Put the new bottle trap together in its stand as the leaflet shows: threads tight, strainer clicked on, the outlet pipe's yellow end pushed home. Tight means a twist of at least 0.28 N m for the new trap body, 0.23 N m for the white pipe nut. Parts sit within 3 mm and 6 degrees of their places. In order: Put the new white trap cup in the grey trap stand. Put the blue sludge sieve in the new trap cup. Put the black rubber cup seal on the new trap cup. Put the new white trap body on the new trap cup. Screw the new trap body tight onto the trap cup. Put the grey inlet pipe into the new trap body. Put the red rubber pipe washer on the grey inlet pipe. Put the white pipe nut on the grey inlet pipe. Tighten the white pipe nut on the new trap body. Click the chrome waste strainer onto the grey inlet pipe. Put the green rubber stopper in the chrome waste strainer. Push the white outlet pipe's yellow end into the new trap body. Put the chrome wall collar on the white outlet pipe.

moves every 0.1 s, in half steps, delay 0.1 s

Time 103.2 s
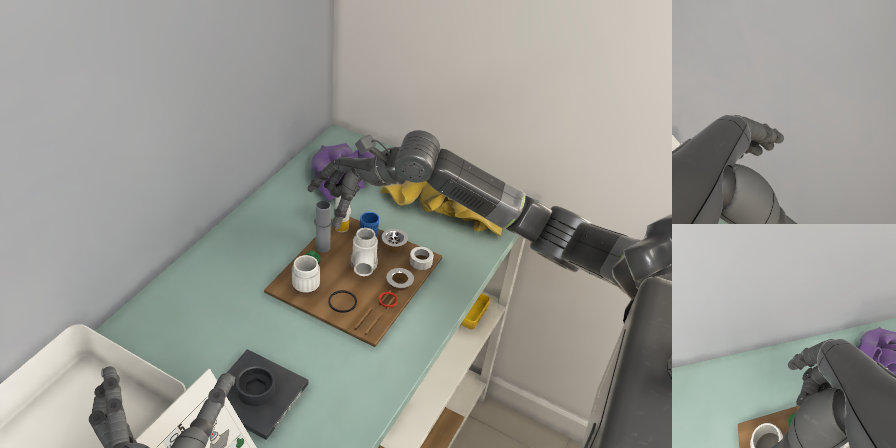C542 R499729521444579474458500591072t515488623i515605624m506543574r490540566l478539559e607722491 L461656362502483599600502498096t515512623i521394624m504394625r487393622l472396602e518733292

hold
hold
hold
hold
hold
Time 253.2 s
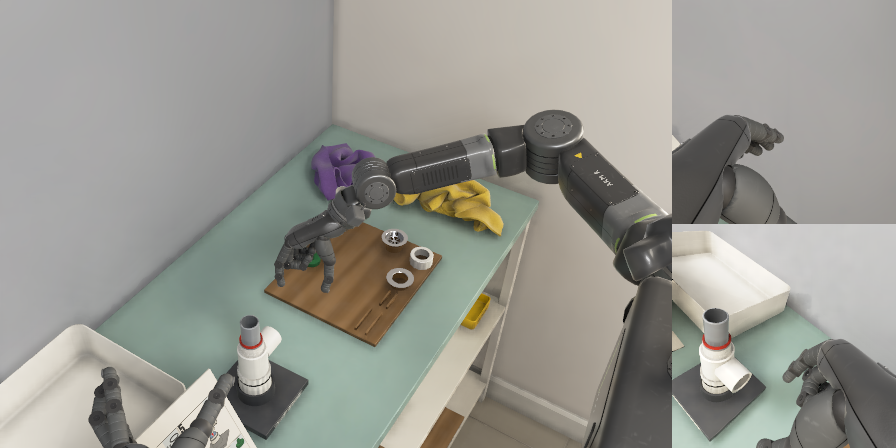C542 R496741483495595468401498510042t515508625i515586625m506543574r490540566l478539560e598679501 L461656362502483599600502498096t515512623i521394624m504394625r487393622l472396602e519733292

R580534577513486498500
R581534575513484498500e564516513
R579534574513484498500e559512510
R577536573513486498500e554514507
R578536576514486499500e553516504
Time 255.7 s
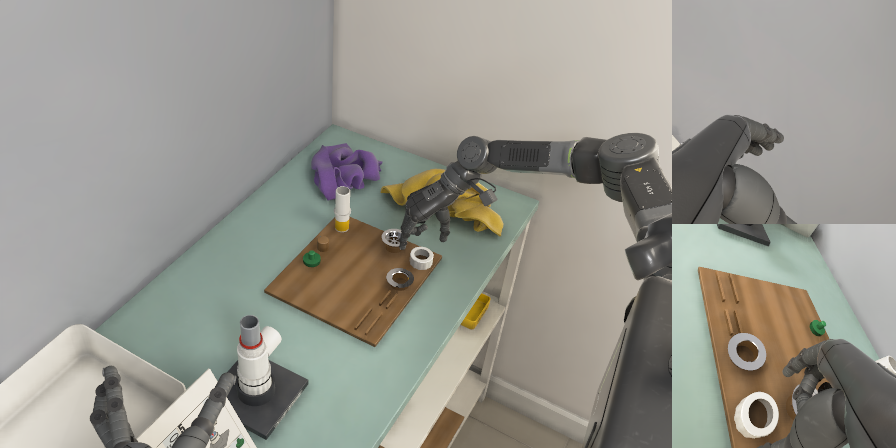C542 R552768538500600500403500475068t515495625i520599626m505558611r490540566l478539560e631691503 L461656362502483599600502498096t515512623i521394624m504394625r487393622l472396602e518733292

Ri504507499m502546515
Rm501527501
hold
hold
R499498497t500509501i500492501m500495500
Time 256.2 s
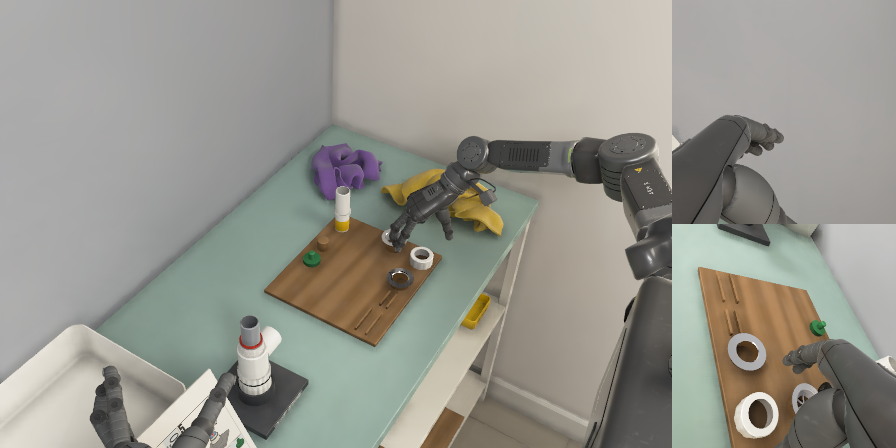C542 R552767538500600500403500475096t515488623i524606624m506606625r490540566l478539560e631691503 L461656362502483599600502498096t515512623i521394624m504394625r487393622l472396602e518733292

R499500497t500515501i500486501m500489500
R499502497t500515501i500486501m500487500
R501504498t500507500i500489500m500488500
R499506497t500506500i500495500m500495500
R499508497i500497500m500495500
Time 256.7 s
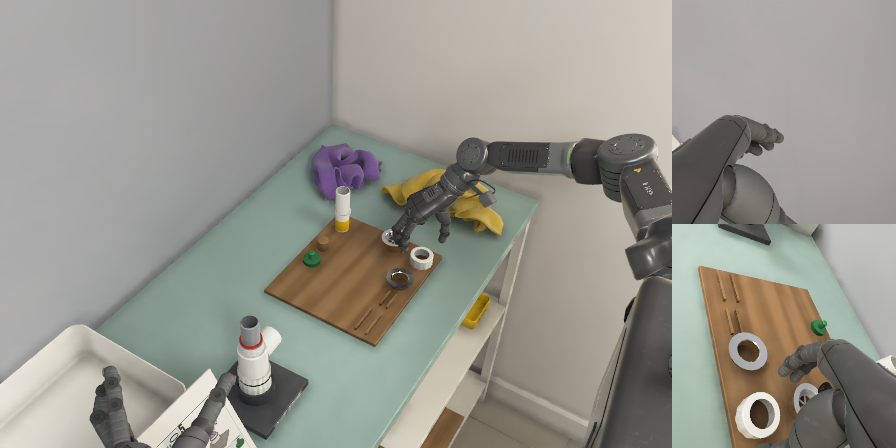C542 R552769537500600500403500475069t515505624i524587625m506590625r490540566l478539560e631692503 L461656362502483599600502498096t515512623i521394624m504394625r487393622l472396602e518733292

R499508497500498500500i500499500m500499500r500500499l501500499
R501508498t500502500
R501512498m500499500e496500500
R501518498t500499500m500498500r500500501l500500501e493502500
R498526499t500499500l500500501e489512498
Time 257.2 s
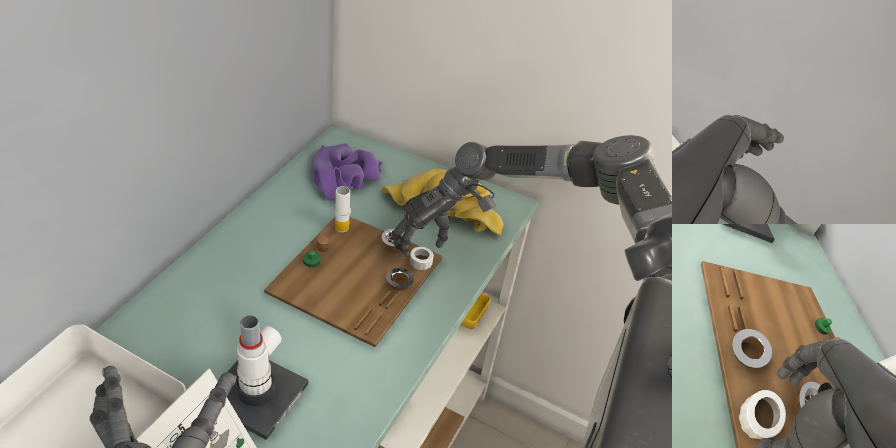C542 R552772537500600500403500474064t515508624i524586625m506588625r490540566l479539559e629693503 L461656362502483599600502498096t515512623i521394624m504394625r487393622l472396602e518733292

R499530497e490514497
R499526497e489512498
R501518498
R501508498
hold
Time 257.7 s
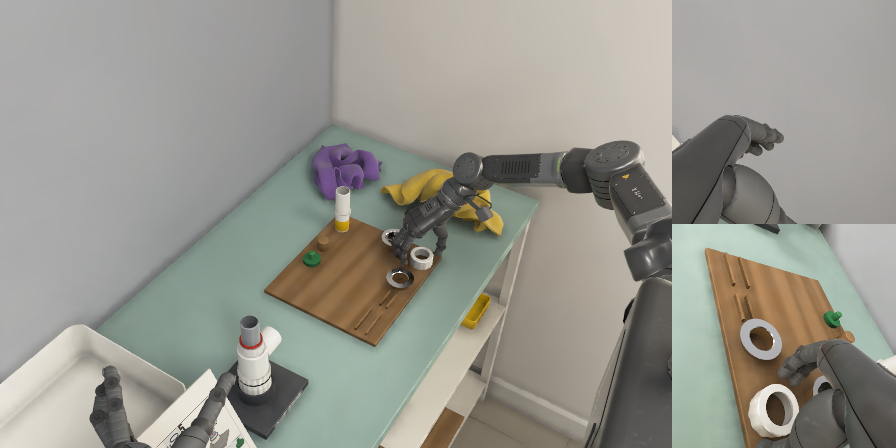C542 R552778537500600500403500474064t515507624i524586625m506587625r490540566l479539560e627696503 L461656362502483599600502498096t515512623i521394624m504394625r487393622l472396602e518733292

hold
hold
hold
R499496497
R498496496
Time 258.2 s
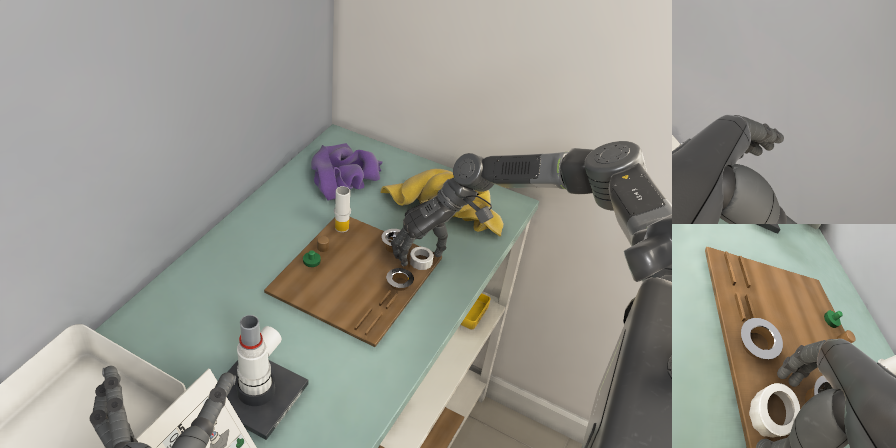C542 R552778537500600500403500474064t515507624i524586625m506587625r490540566l479539560e627696503 L461656362502483599600502498096t515512623i521394624m504394625r487393622l472396602e518733292

hold
hold
hold
Rt500503500i500497500m500497500
Rt500505500i500495500m500495500
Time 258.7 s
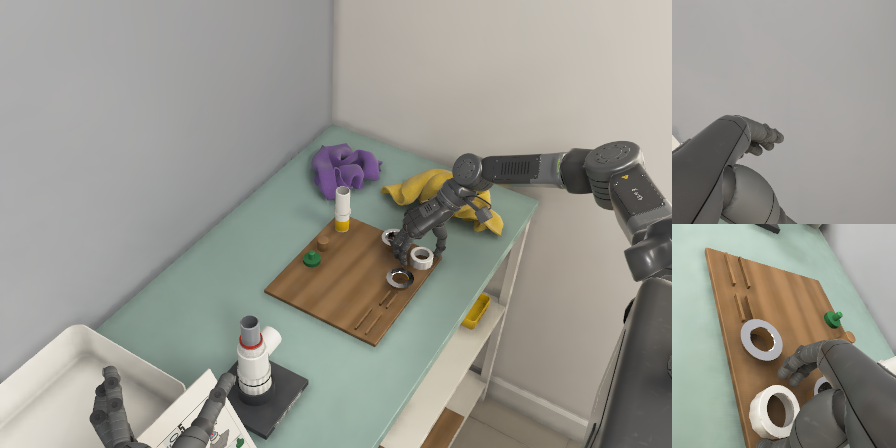C542 R551778537500600500403500474061t515509624i524585625m506585625r490540566l479539560e627695503 L461656362502483599600502498096t515512623i521394624m504394625r487393622l472396602e518733292

Rt500505500i500495500m500495500
Rt500505500i500495500m500495500
Rt500504500i500495500m500495500
Rt500504500i500495500m500495500
Rt500504500i500495500m500495500
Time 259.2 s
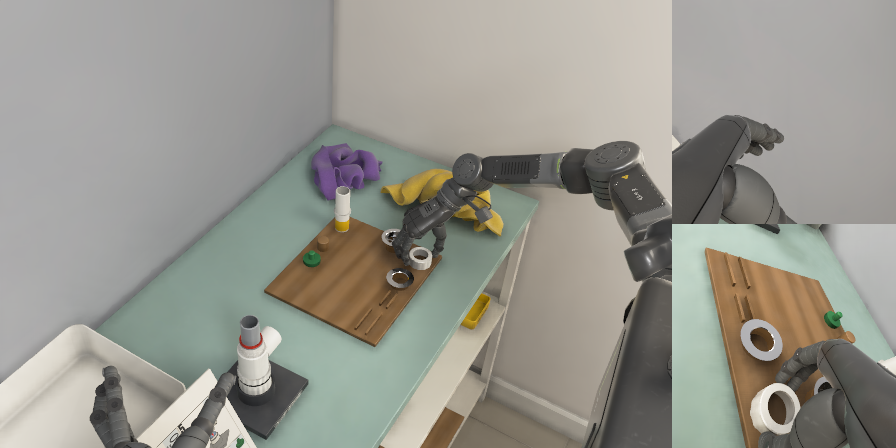C542 R551778537500600500403500474048t515515624i524577625m506578625r490540566l479539560e627695503 L461656362502483599600502498096t515512623i521394624m504394625r487393622l472396602e518733292

Rt500504500i500495500m500495500
Rt500501500i500499500m501500500
Rt500506499i500498499m500498499r500500499l500500499
Rt501512498i499496499m500496498r500500497l500500497
Rt501515498i499494499m500494498
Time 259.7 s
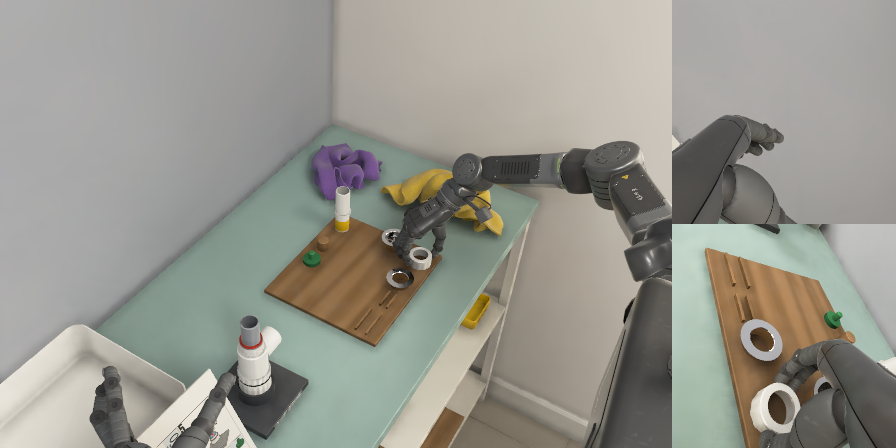C542 R551778537500600500403500474044t515516624i524575625m506576625r490540565l479539559e627695503 L461656362502483599600502498096t515512623i521394624m504394625r487393622l472396602e518733292

Ri499493499m500494499r500500497l501500497
Rt501514498i499492499m500492499r500500497
Rr500500497l501501498
Rr500500497l500500498
hold
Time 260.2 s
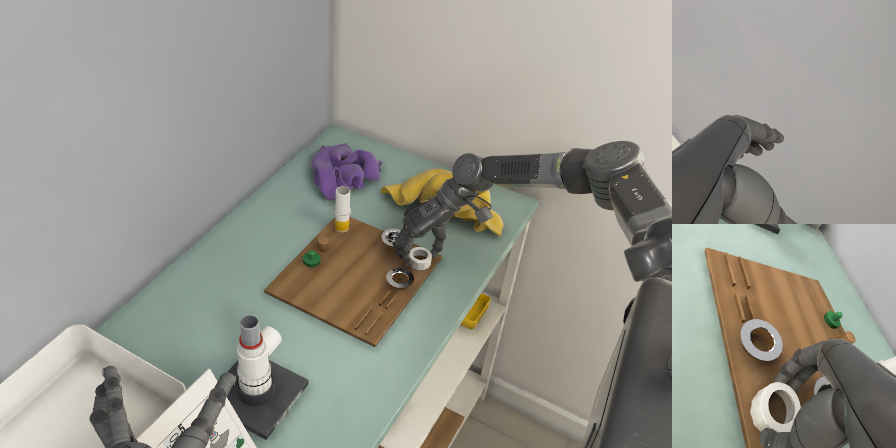C542 R551778537500600500403500474043t515517624i524575625m506575625r490540561l479540555e627695503 L461656362502483599600502498096t515512623i521394624m504394625r487393622l472396602e518733292

Rr500500497l500500498
R501494498
R501486498
R498474496r499501499l500501499
R494460491
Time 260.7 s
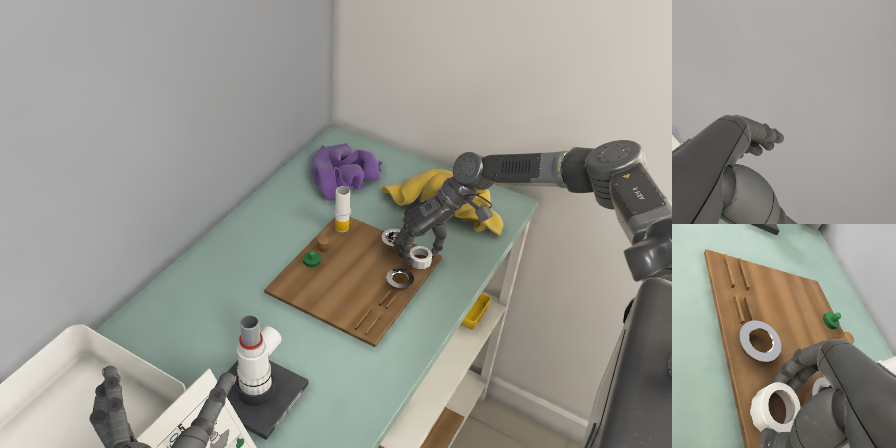C542 R551775537500600500403500474043t515517624i524575625m506575625r490540558l479540552e628694503 L461656362502483599600502498096t515512623i521394624m504394625r487393622l472396602e518733292

R484448481500498500500
R471442466500496500500r500501499l500501499
R454438449500494500500
R439438435500492500500
R431440425500490500500r500502499e476476504
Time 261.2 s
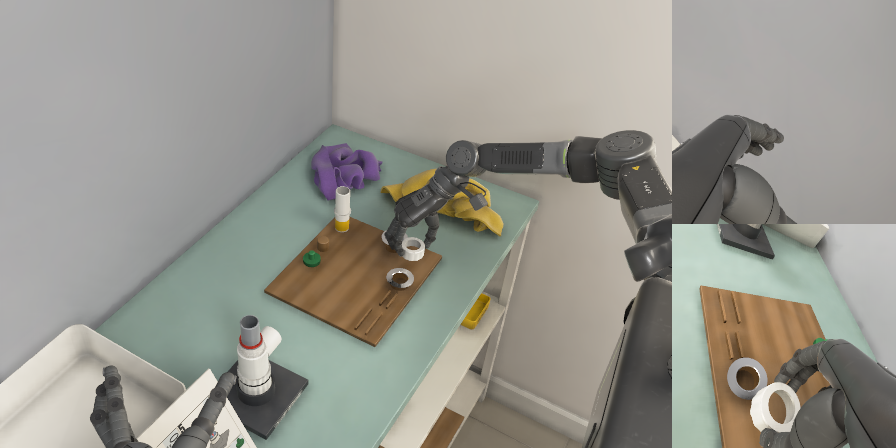C542 R542762528500600500404500470043t515517624i524575625m506575625r490541557l478541551e629689504 L461656362502483599600502498096t515512623i521394624m504394625r487393622l472396602e518733292

R428442421500490500500
R428444421500490500500
R428446421499492502500
R428448421499492502500
R428450421500490500500
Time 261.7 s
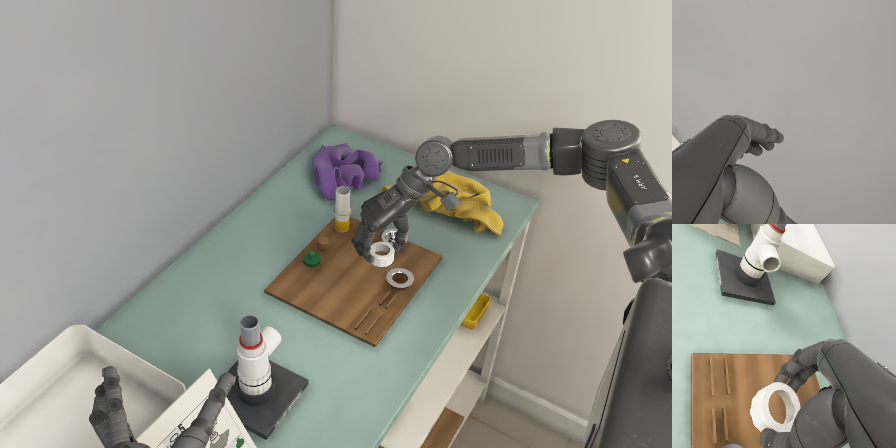C542 R524749508500600500407500463043t515517624i524575625m506575625r490543556l478542551e619685504 L461656362502483599600502498096t515512623i521394624m504394625r487393622l472396602e518733292

R427452420500490500500e438480495
R427454420500492500500e430476492
R427456420500492500500
R427456420500490500500
R427454420499490502500
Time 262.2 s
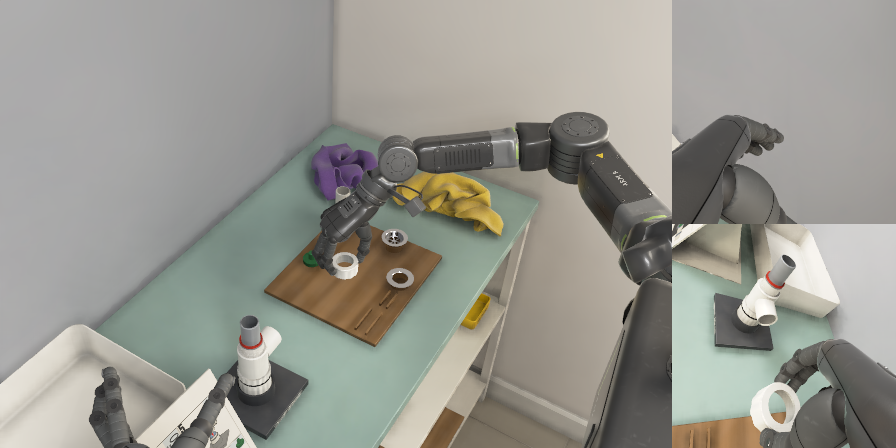C542 R505738489501600500411500455043t515517624i524575625m506575625r490543556l478542551e602680502 L461656362502483599600501498096t515512623i521394624m504394625r487393622l472396602e518733292

R428456421499492502500e426482476
R428460419500492500500e421476468
R428462419502492501500
R426464418502490501500
R425470419500490500500
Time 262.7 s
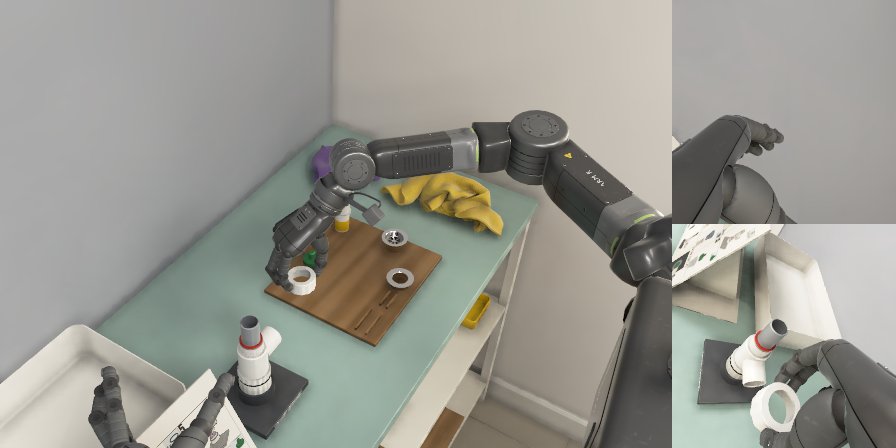C542 R486729469500600500414500449043t515517624i524575625m506575625r490543556l478542551e582676494 L461656362502483599600501498096t515512623i521394624m504394625r487393622l472396602e519733292

R425470419499492502500e417490445
R432478426499492502500e427490444
R444488438
R461502456502496501500
R478512475
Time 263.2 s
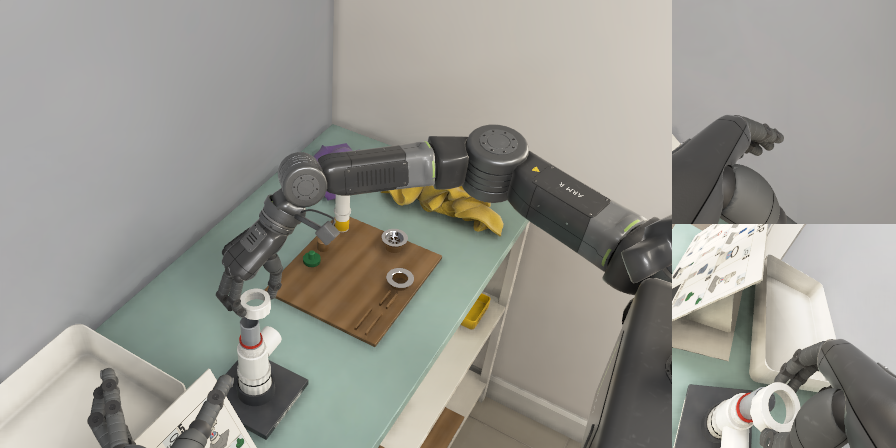C542 R470725451501600500417500443043t515517624i524575625m506575625r490543556l478542551e565675480 L461656362502483599600501498096t515512623i521394624m504394625r487393622l472396602e518733292

R492514490499498502500
R501510498
hold
hold
hold
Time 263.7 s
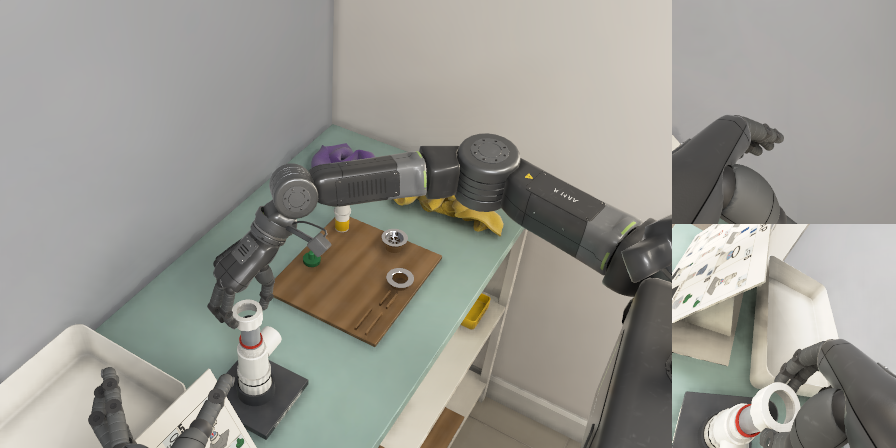C542 R468728450500600499418500443043t515517624i524575625m506575625r490543556l478542551e563677479 L461656362502483599600502498096t515512623i521394624m504394625r487393622l472396602e518733292

hold
hold
R503498502
R504498505
R505498503
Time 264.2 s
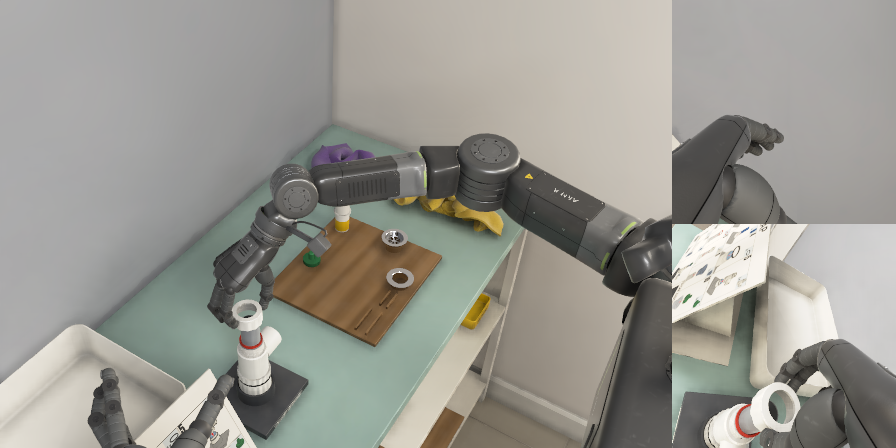C542 R468728450500600499418500443043t515517624i524575625m506575625r490543556l478542551e563677479 L461656362502483599600501498096t515512623i521394624m504394625r487393622l472396602e518733292

hold
hold
hold
R503500502502500501500
R504506500503500502500
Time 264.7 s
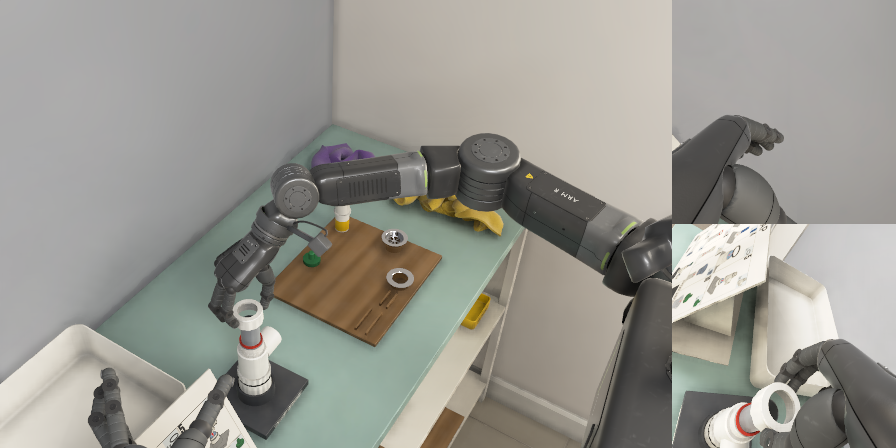C542 R469728450500600500418500443043t515517624i524575625m506575625r490543556l478542551e564677480 L461656362502483599600501498096t515512623i521394624m504394625r487393622l472396602e518733292

R506514501503500502500
R506522501503500502500
R503526502
R502526501
R502522501
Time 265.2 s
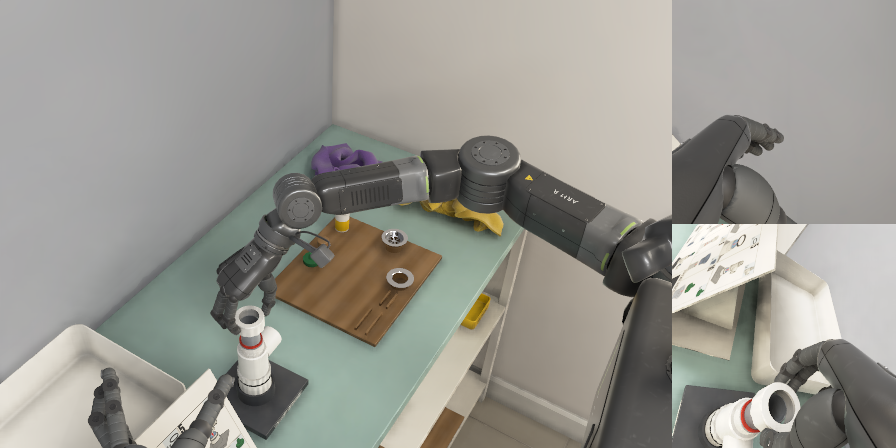C542 R469733451499600502418500443043t515517624i524575625m506575625r490543556l478542551e564679480 L461656362502483599600501498096t515512623i521394624m504394625r487393622l472396602e518733292

R504514500
hold
hold
R502498501
Rt500514498i500493499m500492498
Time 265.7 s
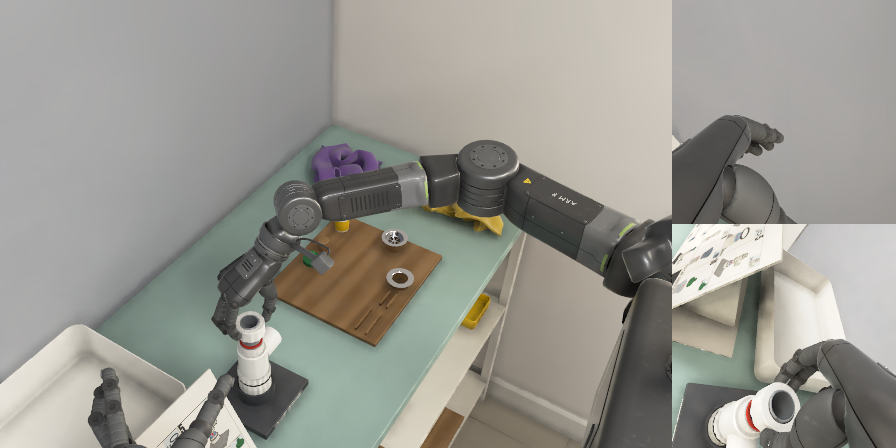C542 R469736451499600502418500443043t515517624i524575625m506575625r490543556l478542551e564680480 L461656362502483599600501498096t515512623i521394624m504394625r487393622l472396602e518733292

hold
R504500500
R504506500
R503514502
R502524501e498506496
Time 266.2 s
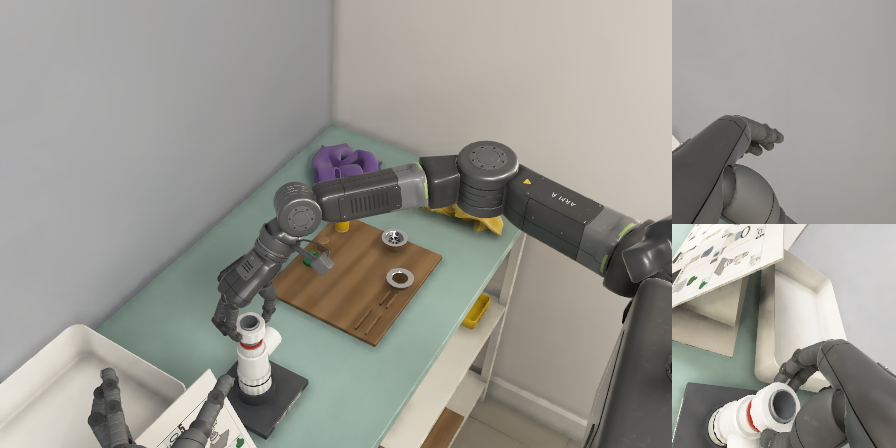C542 R469737451499600502418500443043t515517624i524575625m506575625r490543556l478542551e564681480 L461656362502483599600501498096t515512623i521394624m504394625r487393622l472396602e518733292

R502528501
R503524499
R504516500
hold
R503500502
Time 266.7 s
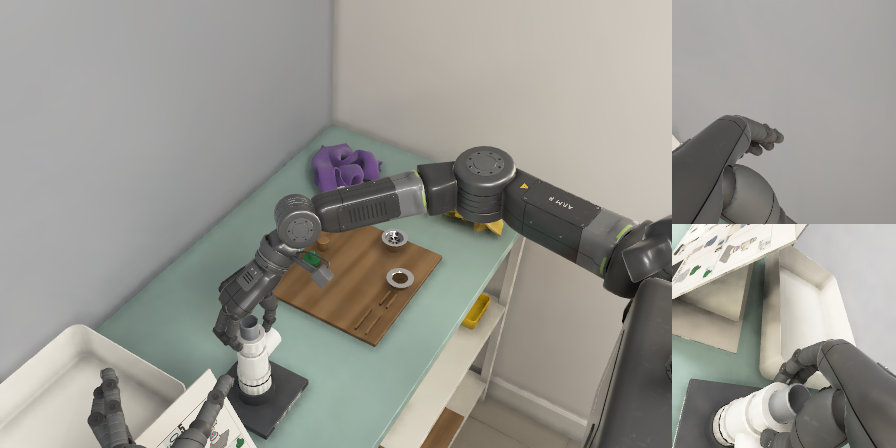C542 R469743450499600502418500443043t515517624i524575625m506575625r490543556l478542551e564683480 L461656362502483599600501498096t515512623i521394624m504394625r487393622l472396602e518733292

hold
hold
R502498501500502500500
R502500501500532500500
R502500504504568500500
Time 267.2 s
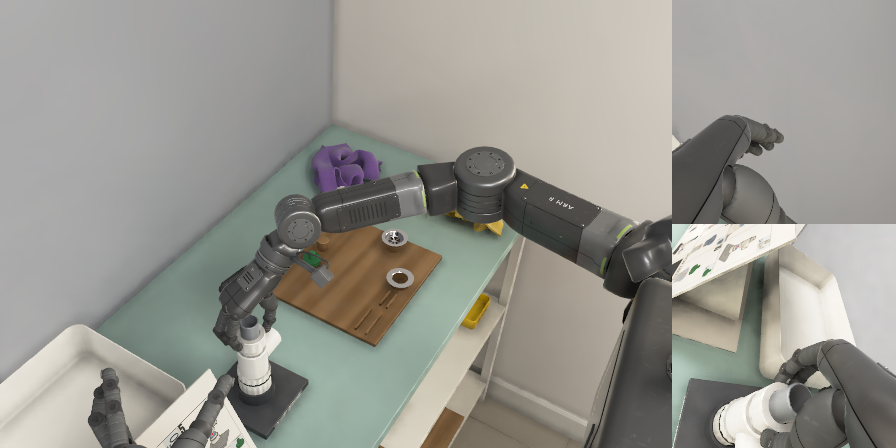C542 R469743451499600502414500449043t514517624i524575625m506575625r490543556l478542551e564682480 L461656362502483599600501498096t515512623i521394624m504394625r487393622l472396602e518733292

R506502506510586503500
R507502504508592502500t503514498
R503502499497608501500
R498500499492618502500
R500502500493614503500
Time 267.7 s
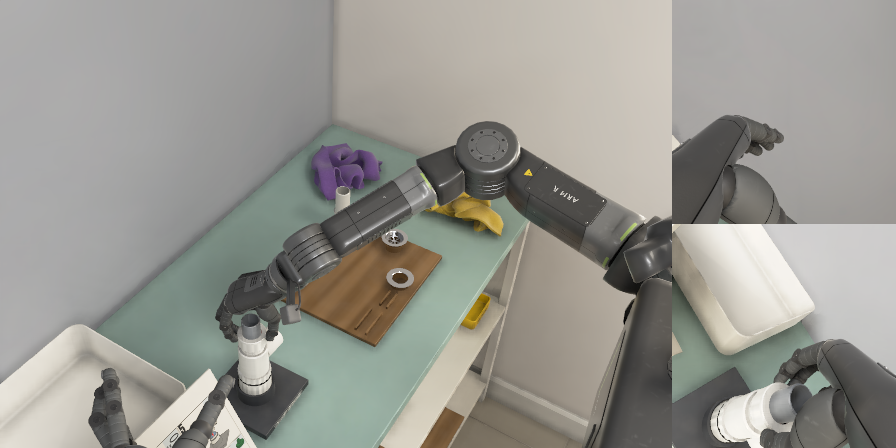C542 R469743451501600503405500530043t515517624i524574625m506575625r490543556l478542551e560669475 L461656362502483599600501498096t515512623i521394624m504394625r487393622l472396602e518733292

R502502501499608502500
R503502502500606500500
R504502500501606498500
R504502500501606498500
R504504500501606498500
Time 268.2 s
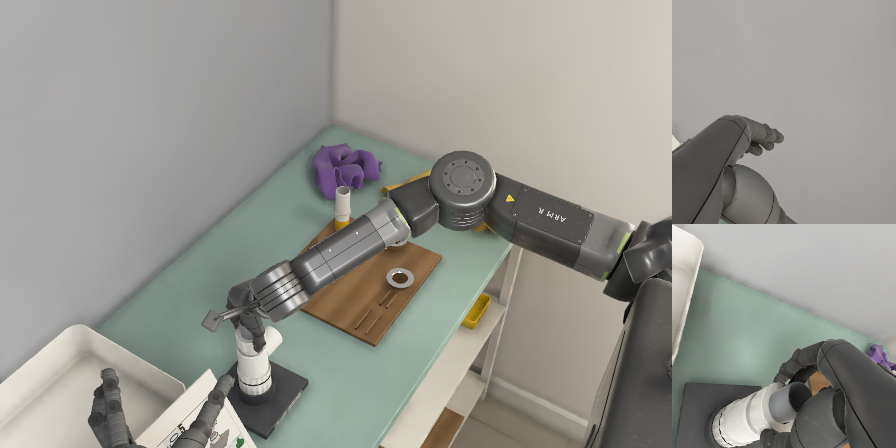C542 R469743451502600501466499594043t515517624i524574625m506575625r490543556l478542551e548674456 L461656362502483599600501498096t515512623i521394624m504394625r487393622l472396602e518733292

R505504499498594499500
R508504498498558499500
hold
hold
hold
